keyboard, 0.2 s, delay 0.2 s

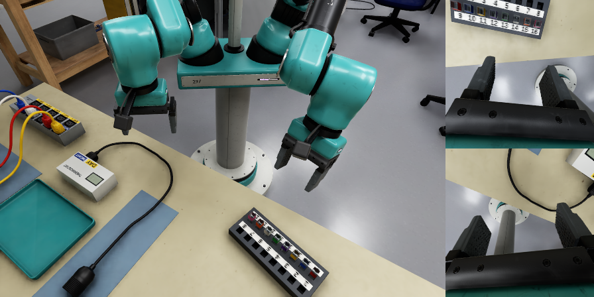R -159 419 466, 0 100 0, -100 0 -7, 94. L 153 442 352, -27 93 -24, -69 -1 72, 65. Camera 1412, 1 73 69, 100 -1 0

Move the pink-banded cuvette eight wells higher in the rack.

L> d3 r1 w1 z29
